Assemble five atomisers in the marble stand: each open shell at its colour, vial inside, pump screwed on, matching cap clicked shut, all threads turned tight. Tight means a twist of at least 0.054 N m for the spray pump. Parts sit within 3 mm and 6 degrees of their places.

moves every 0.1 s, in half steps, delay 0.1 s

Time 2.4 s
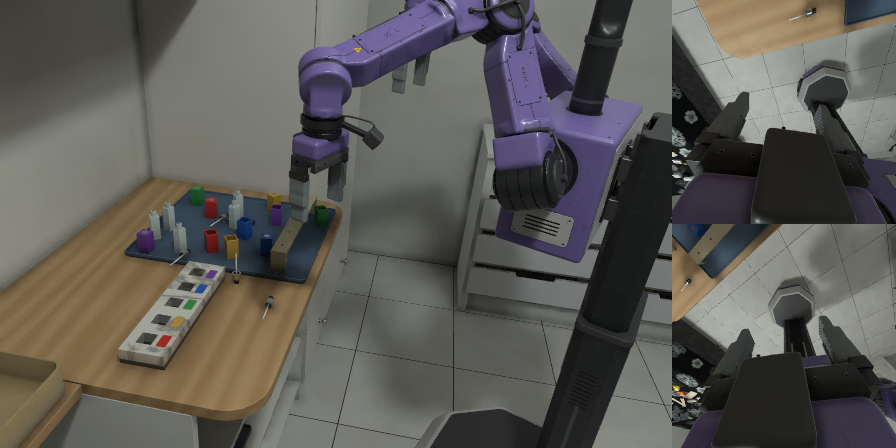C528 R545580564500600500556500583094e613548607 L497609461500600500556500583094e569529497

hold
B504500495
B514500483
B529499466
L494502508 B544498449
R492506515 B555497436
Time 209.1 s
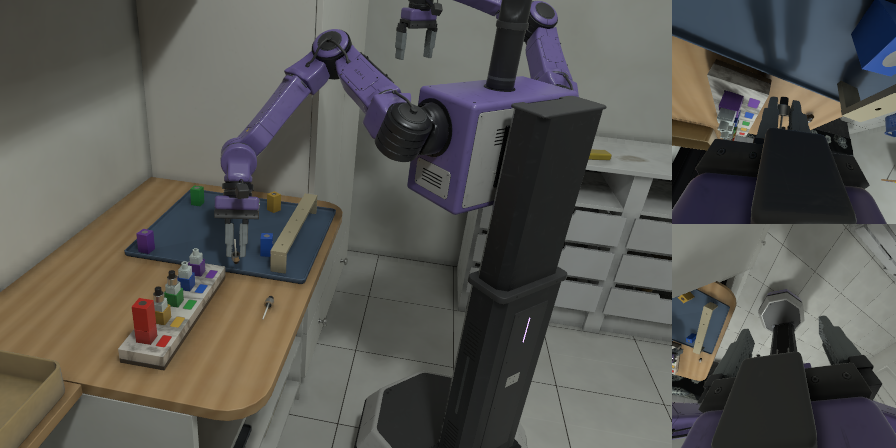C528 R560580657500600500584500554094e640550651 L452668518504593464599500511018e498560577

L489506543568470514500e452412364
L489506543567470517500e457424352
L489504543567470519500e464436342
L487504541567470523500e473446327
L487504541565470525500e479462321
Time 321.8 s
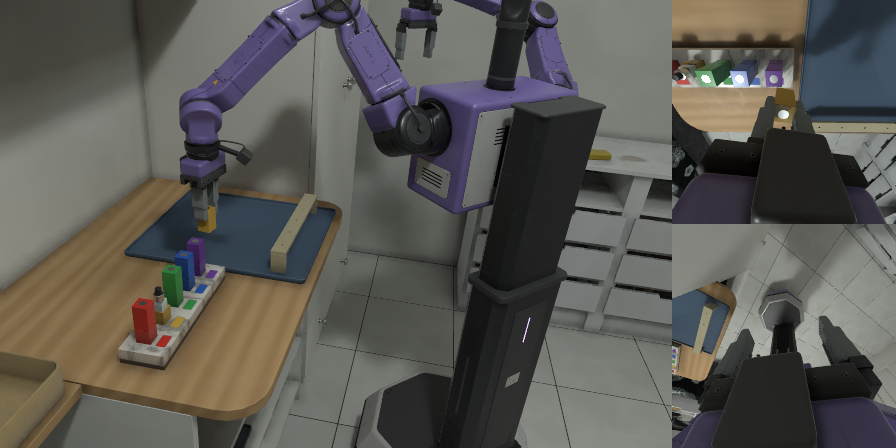C528 R560580657500600500584500554094e640550651 L438640507500600500535499594027e498534536

L457474354498484501500e447542452
L458476356498484501500e447544444
L460482357499484502500e447554442
L464504371499486502500e446560440
L469532388499488502500e448566442
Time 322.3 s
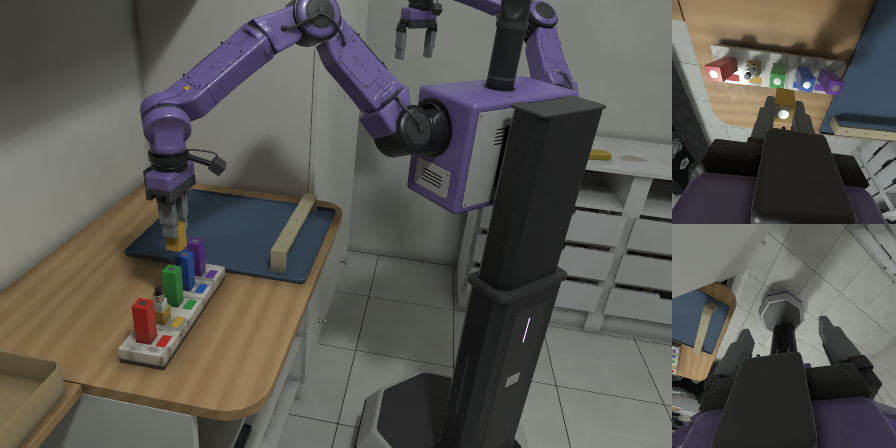C528 R560580657500600500584500554094e640550651 L429635476500600500522500597027e486544522

L477556425498492501500
L487568460
L494554487
hold
hold
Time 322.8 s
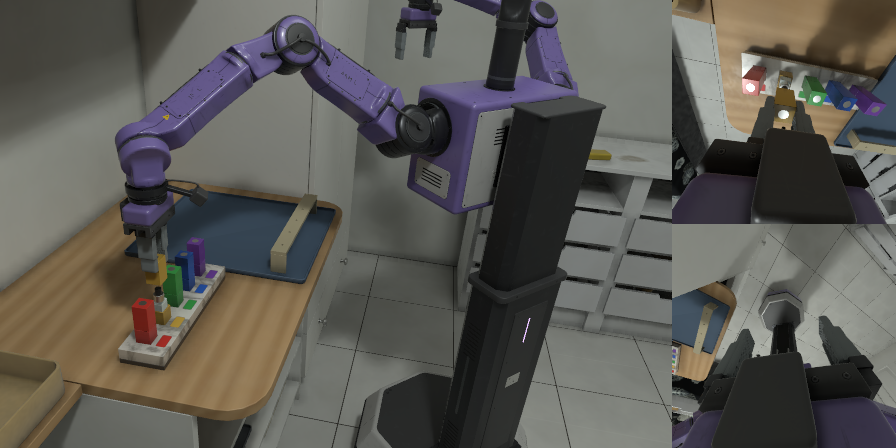C528 R559580657500600500584500554094e640549651 L425645464500600500518500598027e480553516

hold
hold
L500500500
L500502500500502500500
L500506500500504500500
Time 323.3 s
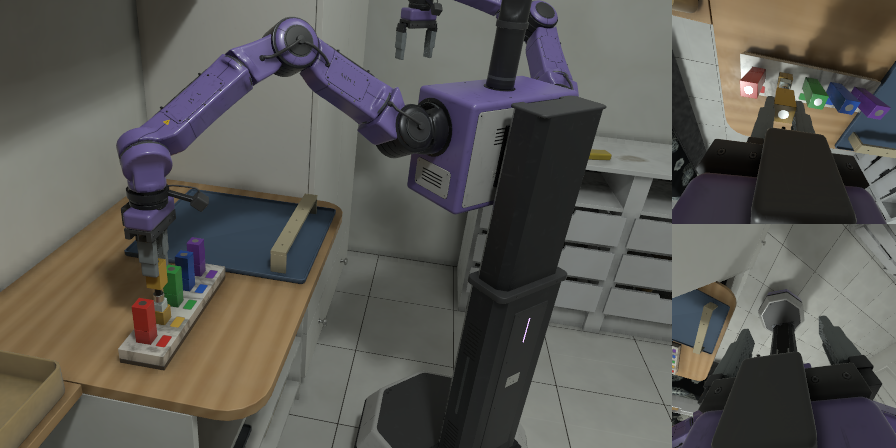C528 R560580657500600500584500554094e640549651 L425646464500600500518500598027e480553516

L500510500
L500512500500504500500
L500512500
L500512500
L501514502
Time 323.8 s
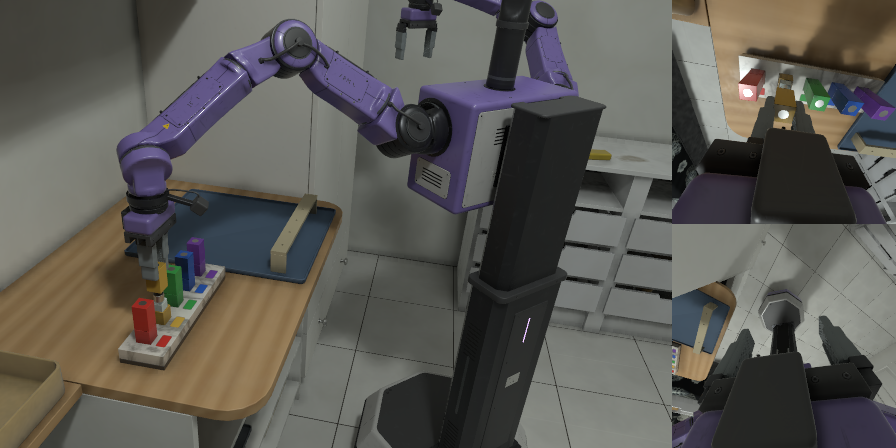C528 R560580657500600500584500554094e640549651 L425648464500600499520501598027e479554515

L501514502
L501516502
L500516500
L500516500
L499514498
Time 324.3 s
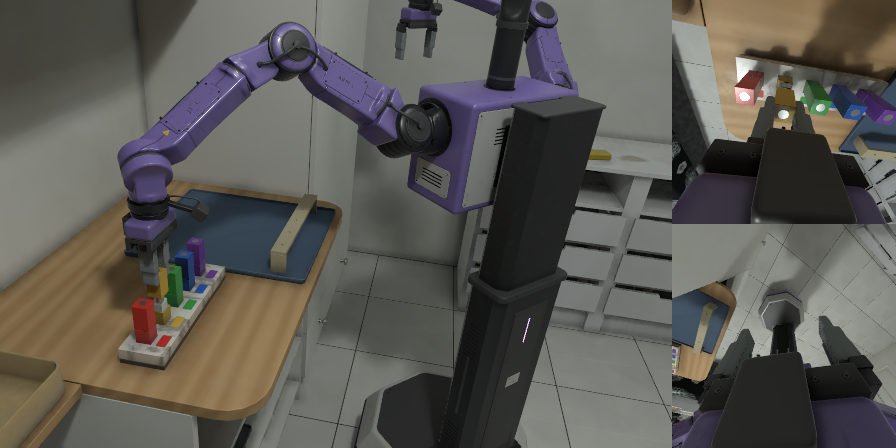C528 R560580657500600500584500554094e640549651 L425651464500600500521500598027e478555515

L500514500
L502514499
L502514499
L502514499
L500516500
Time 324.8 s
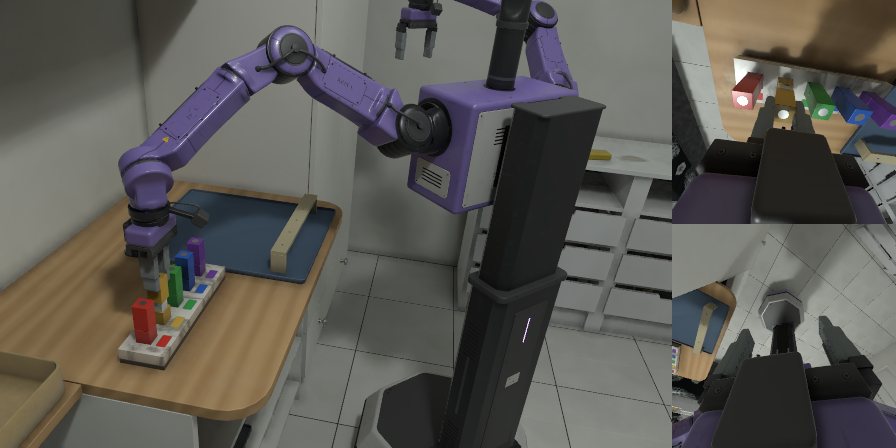C528 R560580657500600500584500554094e640549651 L425654464500600500520500598027e478557514

L500516500
L500516500
L500514500
L501514502
L501514502
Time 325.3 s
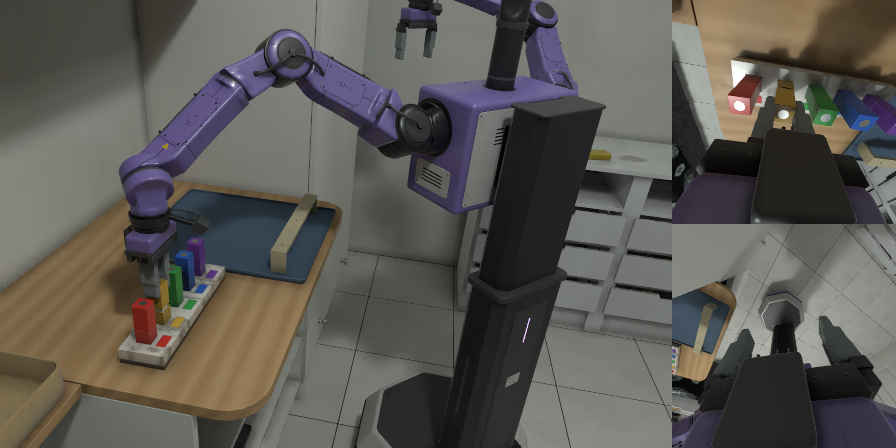C528 R560580657500600500584500554094e640549651 L425657464500600500521500598027e477558513

L500514500
L500516500
L500518500
L500524500
L500528500502500499500
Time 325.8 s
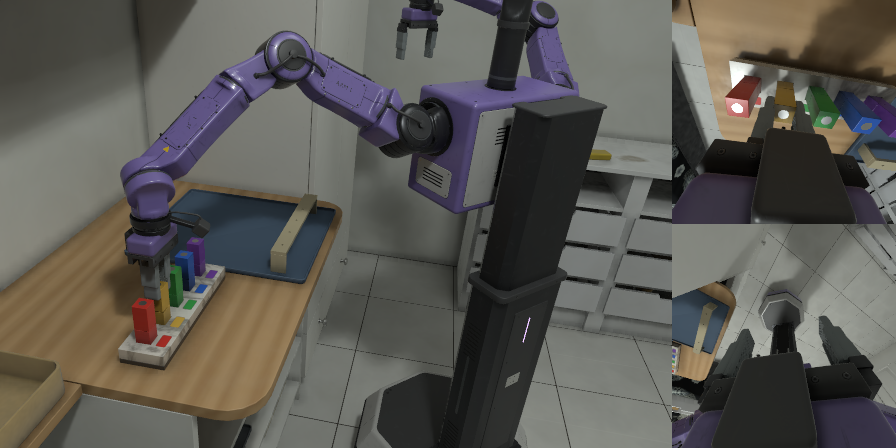C528 R560580657500600500584500554094e640549651 L425658464499600499521501598027e476559513

L500532500
L500536500
L499530498
hold
hold
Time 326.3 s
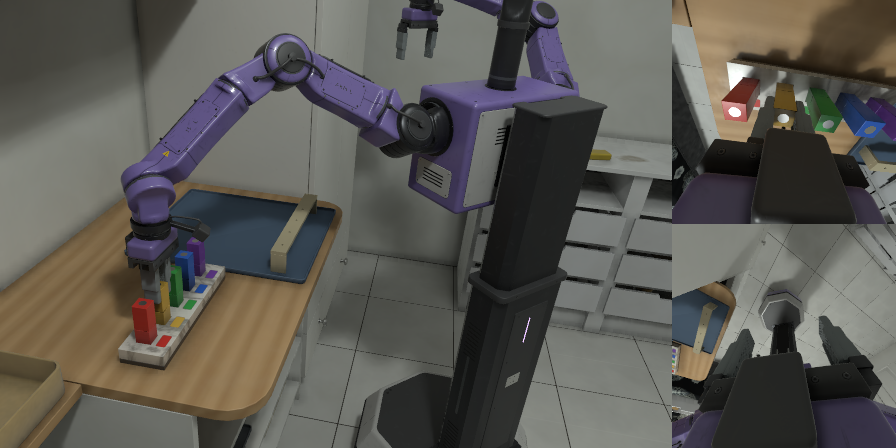C528 R561580657500600500584500554094e640549651 L425660464499600499521501598027e476560512

hold
hold
L500514500
L500506500503500497511
L499504498
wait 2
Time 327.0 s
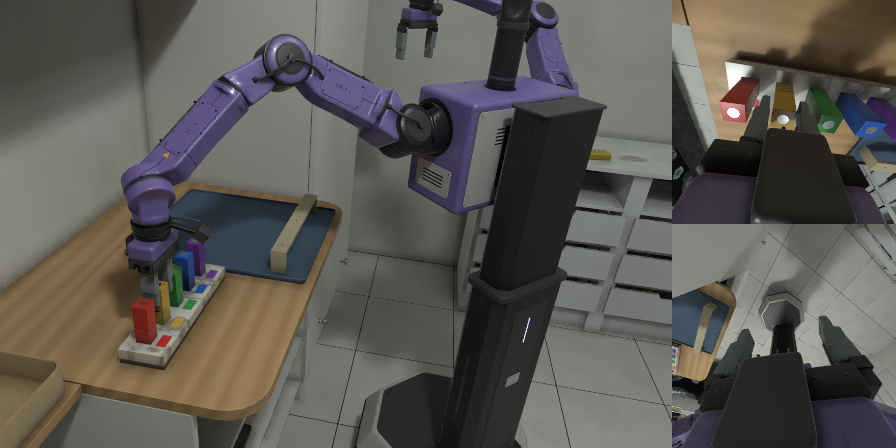C528 R560580657500600500584500554094e640550651 L425661464500600501521499598038e476560512

L502492501
L502476501
L500464500499500498468
L498466501
hold
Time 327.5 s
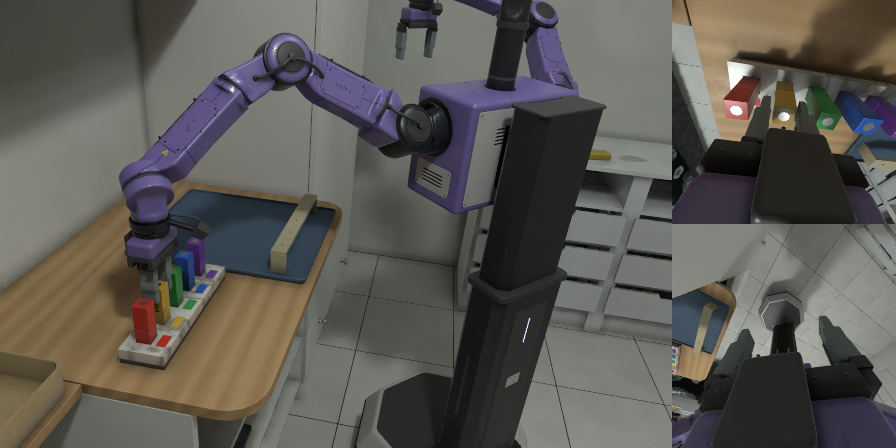C528 R560580657500600500584500554094e640549651 L425657464501600501521499598027e477558512

hold
hold
hold
hold
L500502500
L500506500
